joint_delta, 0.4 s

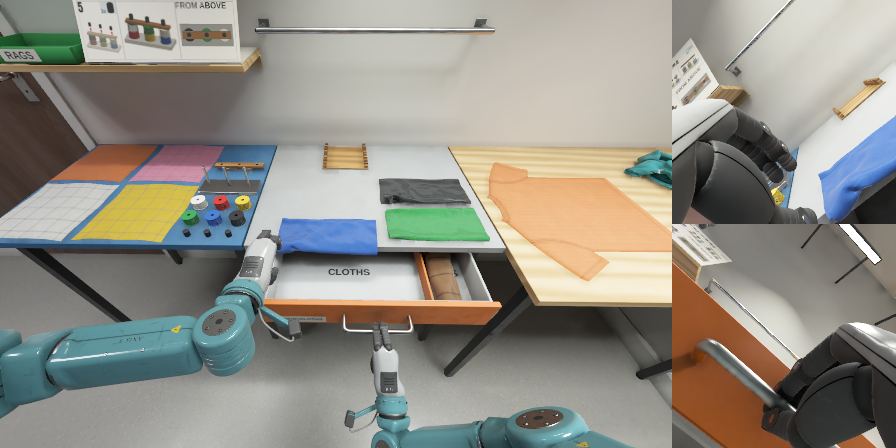R joints 35 13 -108 58 -78 -103 136, 444 -98 678, 96 -1 -28, 28 0 96, 0, tips 15 41 123, 20 49 124, 6 47 122. L joints 55 42 -83 127 -27 -83 88, 518 130 850, 61 0 -79, -79 0 -61, 36, tips 15 -22 124, 21 -72 125, 4 -72 125. Torso joints 236. Base. Head 0 45. Camera 180 0 1292, 71 0 -71, 0 -100 0

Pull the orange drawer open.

R492509496524489485485500t503527486i499485492m499495497 L499500500501499499500501t500500500i500500500m500500500 E500500
